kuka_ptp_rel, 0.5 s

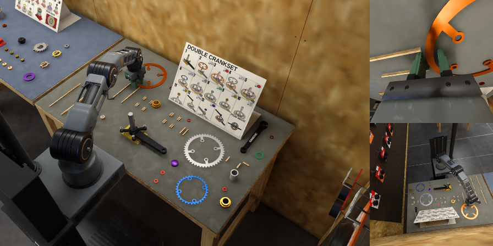R joints -22 72 50 0 58 -63, 630 227 12, 0 0 -100, 100 -8 0, 29. Torso joints 584. Base. Camera -281 -723 1273, 51 36 -78, 58 -82 0

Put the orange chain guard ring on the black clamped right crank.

PTP_REL {A1 -0.02, A2 -0.05, A3 0.10, A4 0.01, A5 -0.02, A6 0.01}
GRIP(0.0)
